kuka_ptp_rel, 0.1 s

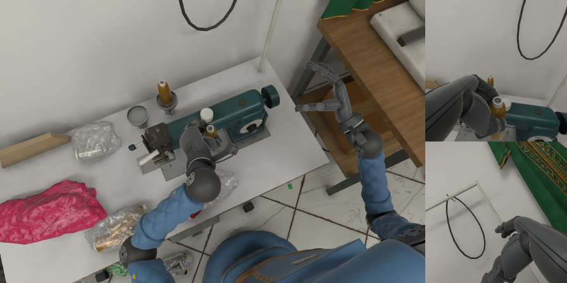R joints 12 21 9 136 31 -40 66, 531 -252 1113, 69 72 -11, 69 -59 43, 96, tips 17 -13 122, 29 106 124, 6 107 125, -18 107 121. L joints 61 16 -42 123 24 -104 96, 534 28 1064, 25 -59 -77, -92 -40 0, 28, tips 17 -24 123, 25 -68 124, 6 -70 124, -13 -42 57. Torso joints 318. Camera 260 156 1826, 31 -15 -94, -42 -91 1

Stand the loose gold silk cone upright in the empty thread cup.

R: PTP_REL {A1 -0.08, A2 0.00, A3 -0.01, A4 -0.03, A5 0.01, A6 0.10, A7 -0.04}
L: PTP_REL {A1 1.46, A2 0.28, A3 0.96, A4 -2.92, A5 -0.28, A6 0.16, A7 -0.54}
L: GRIP(13.3)
